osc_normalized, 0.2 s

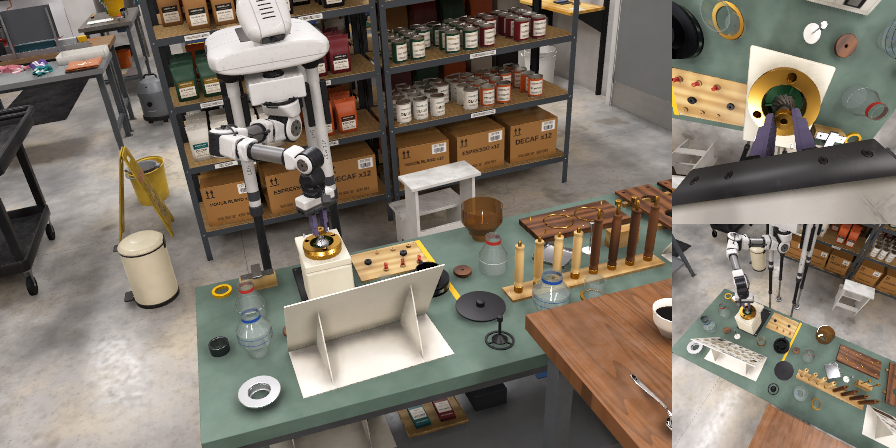R 795 1 253, -1 0 -100, 44 -90 -1, 23. Base. Camera 2341 -200 1117, -87 14 -48, 22 97 -12

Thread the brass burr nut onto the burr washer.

[-0.004, -0.002, -0.033, 0.000, 0.000, 0.000, 1.00, 0.000, 0.000, 0.000]
